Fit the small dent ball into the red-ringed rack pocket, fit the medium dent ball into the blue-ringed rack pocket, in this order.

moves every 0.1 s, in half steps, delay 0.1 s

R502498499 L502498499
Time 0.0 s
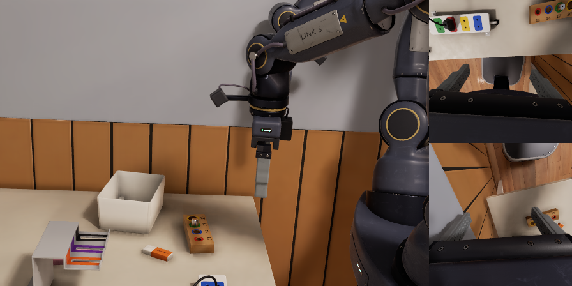C519 R541593569500600500490500401110e613505571 L526599487500600500510500599110e573505436

hold
R501500497
R501502494497500499500
R500504493494500499500
R499508491494502499500
R496510488493502497500
R495512486492502496500
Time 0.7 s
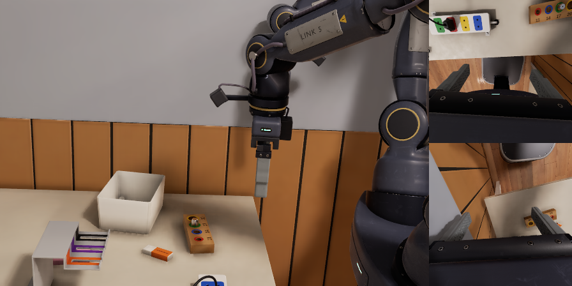C519 R540594568501600497489497401110e612506572 L526599487500600500510500599110e573505436

R494514485492502496500e476502504 L502500499
R495516482492502496500e474500498
R492516479492502496500e472500498
R492518481491502494500e469500497
R492518481493502493500e465500492
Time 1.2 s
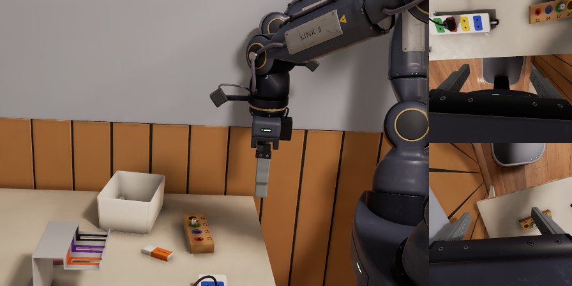C519 R538599564505599489487490401110e606506573 L526599487500600500510500599110e573505436

R494518480495504493500e466498487
R492516481497504495500e467498481
R492514481498504494500e466496475
R490512482501504494500e467496470
R490510485503504498500e472494463
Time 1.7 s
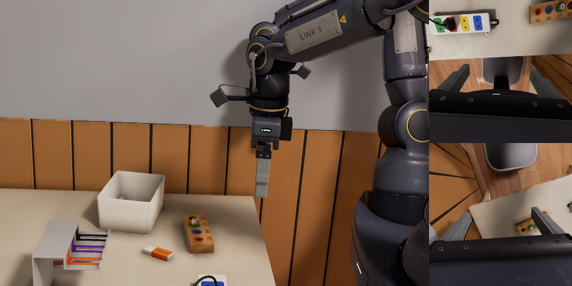C519 R535603559511598485484487402110e597506570 L526599487500600500510500599110e573505436

R489506488504506499500e477494460
R489500491507506500500e480492458
R487496495508506502500e485494454
R487492495508504504500e491494452
R485488496508504504500e496494452
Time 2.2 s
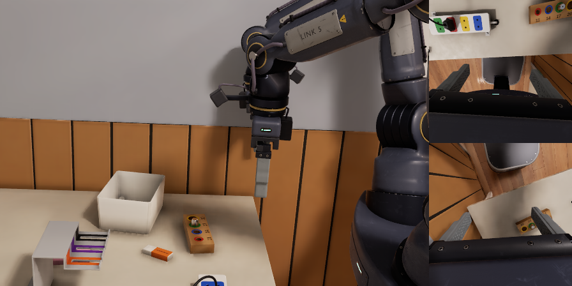C519 R532605557511599489479491403110e591504559 L526599487500600500510500599110e573505436

R486484497509504506500e500494454
R486484497509506506500e504494456
R489482498508504509500e506494459
R489480498506504508500e508496465
R492482498505502507500e507498471
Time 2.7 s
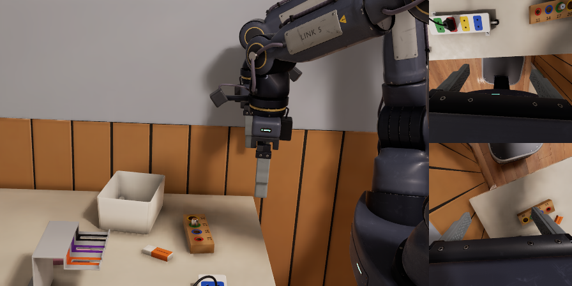C519 R528601556505600496475498403110e591503547 L526599487500600500510500599110e573505436

R493484500505502507500e507498475
R496486501503502505500e506498481
R499490498502502503500
hold
hold
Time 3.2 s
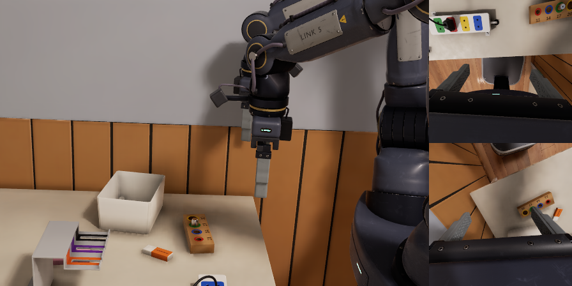C519 R526597556500600499473500404110e593502542 L526599487500600500510500599110e573505436

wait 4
R504498499
hold
hold
hold
R475508495500514500460
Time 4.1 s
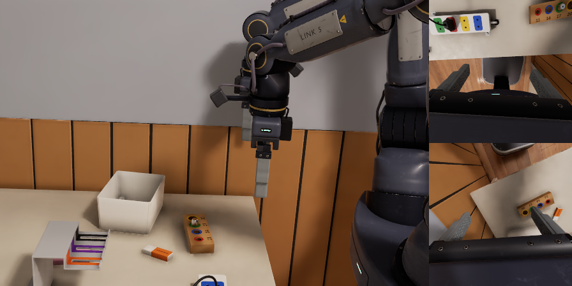C519 R526597556500600500473500404110e594502542 L526599487500600500510500599110e573505436

R445520492498528501460
R417534489497542502460
R404540489493552505460
R399542488495556506460
R394540488495556506460e403558462
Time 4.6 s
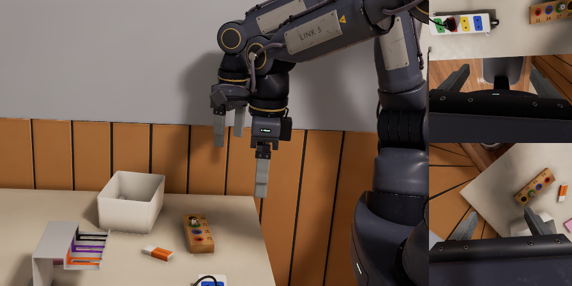C519 R510604554499600497447497415077e577508533 L525599487500600500510500599110e573505436

R393540487495556506460e408564466
R392542488496558508473e413570473
R393542487497558509500e422572479
R393542487497558509500e424578482
R392542488497558509500e428584487
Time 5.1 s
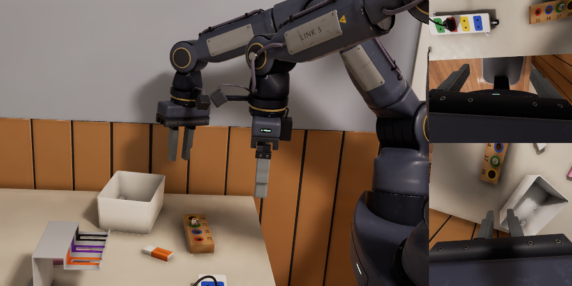C519 R482615551492600496413491452023e553525525 L526599487500600500510500599110e573505436

R397538489497554509500e435586491
R413532490498546508500e447578498
R433524491500536507500
R462512495499522506500
hold
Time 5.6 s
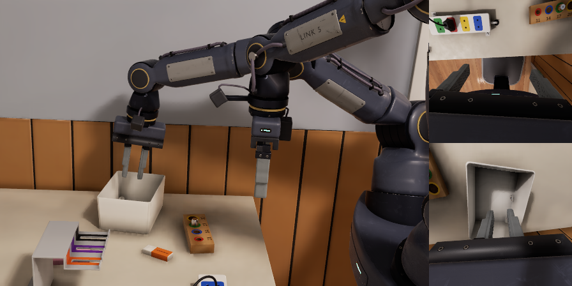C519 R458625548486599500401486494023e538545524 L526599487500600500510500599110e573505436

hold
hold
hold
hold
R501498502
R499496503
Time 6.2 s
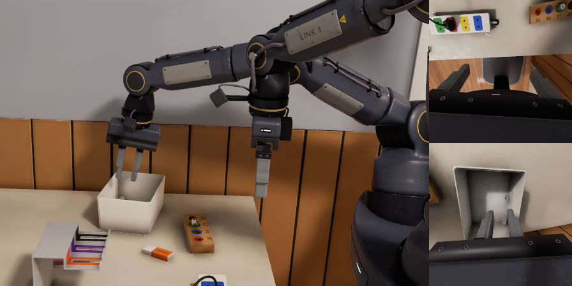C519 R456625548484599500401484498023e537547524 L526599487500600500510500599110e573505436

hold
hold
hold
R501518497
R498538497500498500500
R493554497500496500500
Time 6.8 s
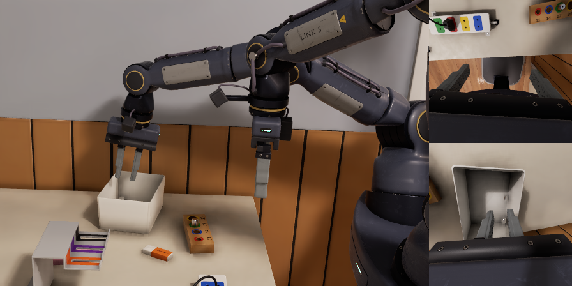C519 R455626548484599500401484498023e537547524 L526599487500600500510500599110e573505436

R492560498500494500500
R493562497
R493562497501496502500
R495546496
R497532499500498500500
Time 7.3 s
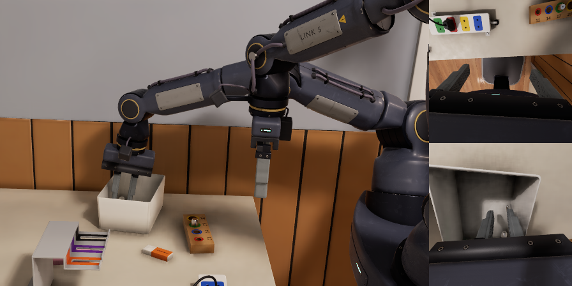C519 R453642547485599499401485494023e532556525 L526599487500600500510500599110e573505436

R500518500
R500510500
R502506499
hold
hold
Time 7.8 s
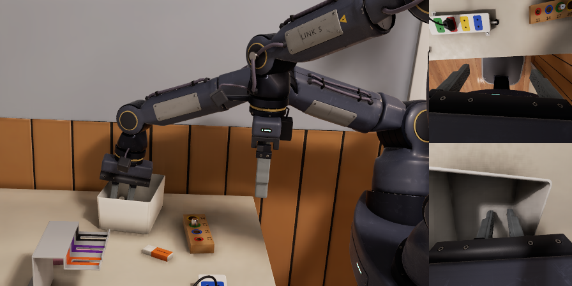C519 R452647547484599499402484493023e531560526 L526599487500600500510500599110e573505436

hold
R514504500
R526504502
R533504502
R533502502e511482485
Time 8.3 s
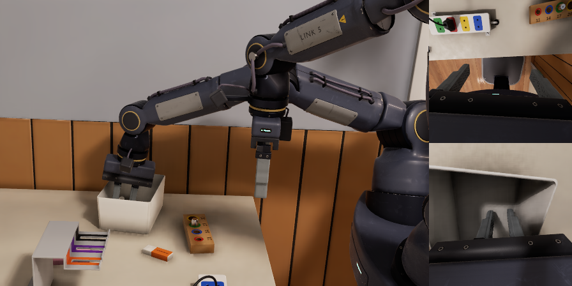C519 R454647547484599499402484493023e532558525 L526599487500600500510500599110e573505436

R526492502e510486486
R510480500502500499500
R496482501507500493500
R483490497516502484500
R479496498518502480500
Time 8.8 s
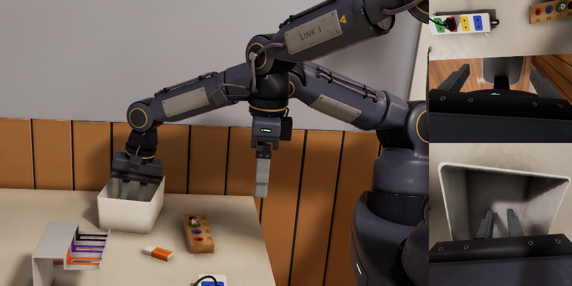C519 R458645547486599501401486493023e534555522 L526599487500600500510500599110e573505436

R479496498518502480500
R490496500511500488500
R499498498
hold
hold
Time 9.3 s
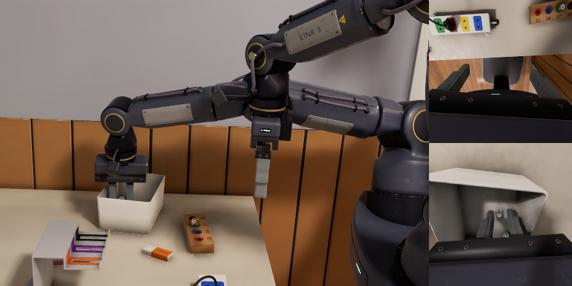C519 R454644547499599513400500493023e529568525 L526599487500600500510500599110e573505436

hold
hold
R506504501501504502500
R507510500501506502500
R507512500
R506514501500502500500
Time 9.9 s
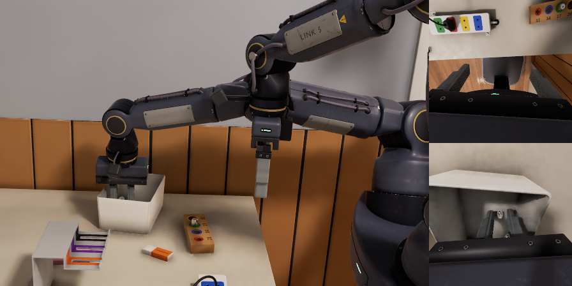C519 R454646547499599513400500495023e530567524 L526599487500600500510500599110e573505436

R503512501
R502510499
hold
R503500501
R503498501500500500497
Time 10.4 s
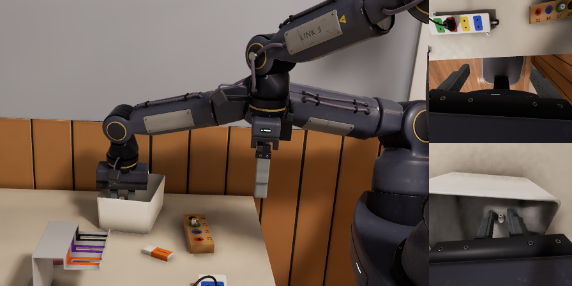C519 R455648547499599513400500496023e529569523 L526599487500600500510500599110e573505436

R503498501500500500497
hold
hold
R500498500500500500497
hold
R503498501500500500497
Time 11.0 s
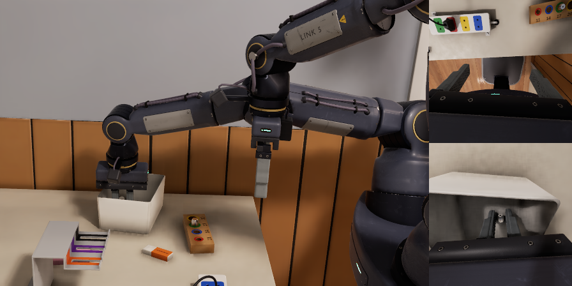C519 R454648547499599513400500496017e529569524 L526599487500600500510500599110e573505436

hold
R503498501500500500497
hold
R503498501500500500497
hold
